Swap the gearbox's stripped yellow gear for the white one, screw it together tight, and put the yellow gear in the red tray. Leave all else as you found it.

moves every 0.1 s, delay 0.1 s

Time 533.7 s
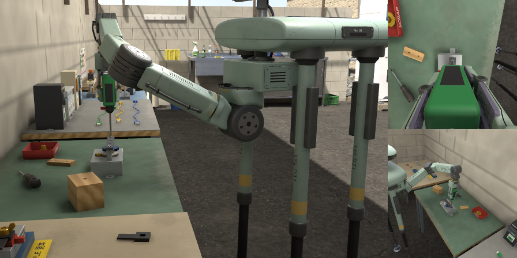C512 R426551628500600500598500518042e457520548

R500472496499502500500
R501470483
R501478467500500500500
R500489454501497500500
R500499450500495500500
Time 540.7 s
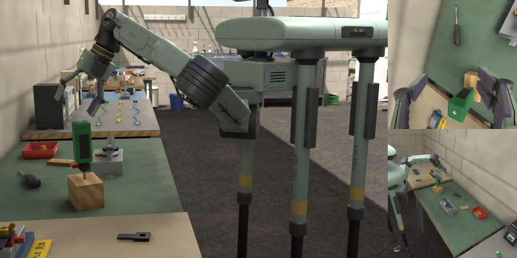C512 R418546551451587491576547545090e504525494

done
